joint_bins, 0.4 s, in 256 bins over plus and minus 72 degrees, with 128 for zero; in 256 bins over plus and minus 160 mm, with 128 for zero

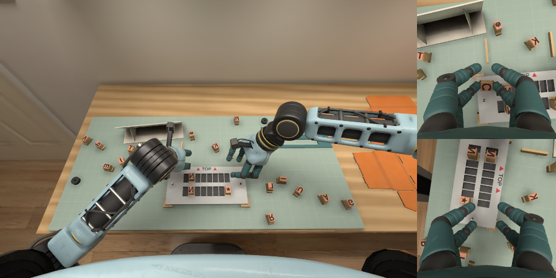R joints 76 53 -101 117 88 -54 51, 370 -86 889, -7 42 -90, 98 17 0, 35, tips 19 -26 131, 19 26 131, -19 26 131, -19 -26 131. L joints 4 22 -41 132 -1 -99 130, 394 100 897, 48 -1 -88, -9 -100 -4, 16, tips 19 16 131, 19 -16 131, -19 -17 132, -19 18 132. Torso joints 742. Base. Head 0 57. Camera 122 -1 1429, 54 0 -84, 0 -100 0

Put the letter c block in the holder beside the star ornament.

128 124 132 106 145 117 91 81 128 128 128 128 128 128 128 128 128 128 128 128 141 139 112 128 164 156 72 34 128 128 128 128 128 128 128 128 128 128 127 128 128 128 128 128 128 128
